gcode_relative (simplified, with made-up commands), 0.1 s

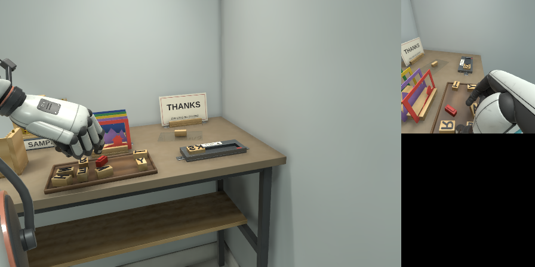R 606 123 876, 48 2 -87, 6 -100 1, 30, tips 21 31 177, 21 103 178, 9 62 105, -14 57 94, -30 56 84. Camera -68 -178 1125, 95 -1 -31, -2 -100 -4

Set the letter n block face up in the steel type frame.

G91 G1 X-5.0 Y13.3 Z-1.6 A0.2 B-0.2 C3.6 S29.8
